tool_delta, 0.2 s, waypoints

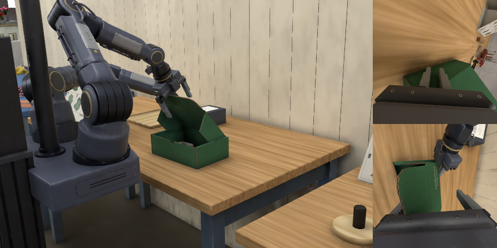R -42 333 1485, 36 87 33, 64 -49 59, 110. L 12 481 1581, 48 71 -52, 47 -71 -52, 20. Base. Camera 531, -1 27 96, 100 4 0

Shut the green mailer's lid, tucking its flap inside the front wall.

R501490515483500500500 L498501501500500500501 B500500500
